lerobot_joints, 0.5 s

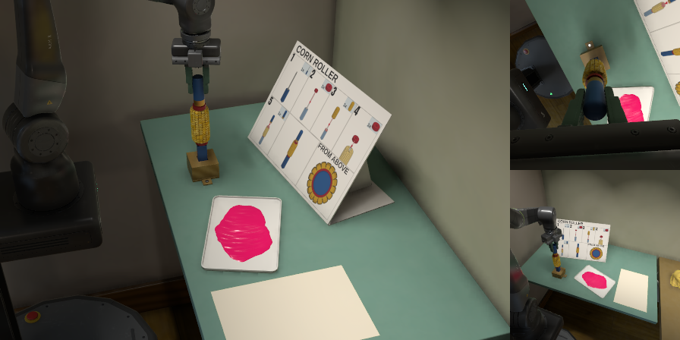R joints -19 16 96 0 68 124, 444 66 252, -1 0 -100, 97 -26 0, 26. Torso joints 453. Base. Camera 215 -1463 1125, 19 79 -59, 97 -24 0
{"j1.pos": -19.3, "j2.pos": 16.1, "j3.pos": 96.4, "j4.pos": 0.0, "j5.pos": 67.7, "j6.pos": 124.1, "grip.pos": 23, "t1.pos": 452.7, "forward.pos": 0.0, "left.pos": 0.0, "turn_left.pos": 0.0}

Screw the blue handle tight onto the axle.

{"j1.pos": -19.1, "j2.pos": 16.1, "j3.pos": 96.4, "j4.pos": 0.3, "j5.pos": 67.7, "j6.pos": 168.2, "grip.pos": 16, "t1.pos": 452.7, "forward.pos": 0.0, "left.pos": -0.1, "turn_left.pos": 0.0}
